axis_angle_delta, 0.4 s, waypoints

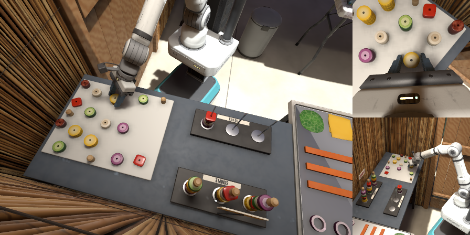R 663 14 31, 49 -21 -85, -40 -92 0, 50. Camera 857 415 665, -39 -22 -89, -60 80 6

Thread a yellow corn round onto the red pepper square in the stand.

position: -0.1 0.1 -0.4; rotation: 0.08 -0.95 0.32 0.1; gripper: 4.6
